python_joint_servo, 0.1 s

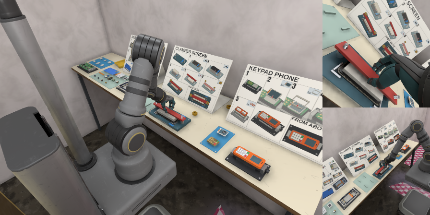R joints -1 29 37 127 -101 37 122, 427 199 55, 3 -2 -100, 100 -2 3, 20, tips 13 22 104, 21 54 105, 6 55 105. Torso joints 565. Base. Camera -132 -418 680, 51 62 -59, 72 -68 -9
arm.servo_j([-0.025, 0.502, 0.650, 2.213, -1.766, 0.645, 2.129])
arm.gripper.move(0.020)
arm.move_thumb(0.013, 0.022, 0.104)
arm.move_index(0.021, 0.054, 0.105)
arm.move_middle(0.006, 0.055, 0.105)
torso.move(0.565)
base.move(0.000, 0.000, 0.000)

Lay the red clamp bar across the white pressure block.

arm.servo_j([-0.029, 0.506, 0.649, 2.211, -1.766, 0.648, 2.132])
arm.gripper.move(0.005)
arm.move_thumb(0.016, 0.052, 0.092)
arm.move_index(0.018, 0.039, 0.099)
arm.move_middle(0.005, 0.040, 0.099)
